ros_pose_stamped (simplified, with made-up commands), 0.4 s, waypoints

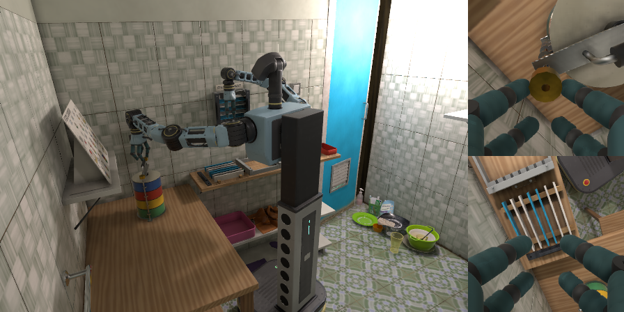R 404 -20 450, -1 0 -100, -80 60 1, 22, tips 19 -19 131, 19 19 131, -19 19 131, -19 -19 131. L 582 460 283, 0 0 -100, -57 82 0, 22, tips 19 19 131, 19 -20 131, -19 -14 129, -19 13 130. Base. Camera -806 987 817, 71 -60 -37, -66 -75 -5
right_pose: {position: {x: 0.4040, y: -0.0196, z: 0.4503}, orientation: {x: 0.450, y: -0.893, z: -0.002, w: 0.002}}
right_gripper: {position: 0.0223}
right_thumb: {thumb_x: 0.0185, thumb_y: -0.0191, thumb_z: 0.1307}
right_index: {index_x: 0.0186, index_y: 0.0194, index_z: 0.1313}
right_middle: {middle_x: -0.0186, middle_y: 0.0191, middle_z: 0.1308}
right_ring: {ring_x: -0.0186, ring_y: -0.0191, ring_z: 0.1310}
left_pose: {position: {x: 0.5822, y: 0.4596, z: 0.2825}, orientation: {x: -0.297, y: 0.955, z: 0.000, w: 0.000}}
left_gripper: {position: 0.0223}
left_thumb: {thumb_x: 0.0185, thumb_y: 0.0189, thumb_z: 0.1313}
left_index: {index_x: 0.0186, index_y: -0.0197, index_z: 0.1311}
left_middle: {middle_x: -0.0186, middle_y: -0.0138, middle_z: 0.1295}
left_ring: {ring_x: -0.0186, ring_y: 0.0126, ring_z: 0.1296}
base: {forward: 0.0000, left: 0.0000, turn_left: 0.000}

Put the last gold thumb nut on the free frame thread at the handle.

right_pose: {position: {x: 0.4039, y: -0.0197, z: 0.4503}, orientation: {x: 0.450, y: -0.893, z: -0.002, w: 0.002}}
right_thumb: {thumb_x: 0.0185, thumb_y: -0.0199, thumb_z: 0.1308}
right_middle: {middle_x: -0.0186, middle_y: 0.0185, middle_z: 0.1308}
right_ring: {ring_x: -0.0186, ring_y: -0.0195, ring_z: 0.1310}
left_pose: {position: {x: 0.5795, y: 0.4579, z: 0.2725}, orientation: {x: -0.297, y: 0.955, z: -0.001, w: -0.001}}
left_gripper: {position: 0.0072}
left_thumb: {thumb_x: 0.0185, thumb_y: 0.0149, thumb_z: 0.1302}
left_index: {index_x: 0.0186, index_y: -0.0134, index_z: 0.1291}
left_middle: {middle_x: -0.0186, middle_y: -0.0141, middle_z: 0.1296}
left_ring: {ring_x: -0.0186, ring_y: 0.0123, ring_z: 0.1298}
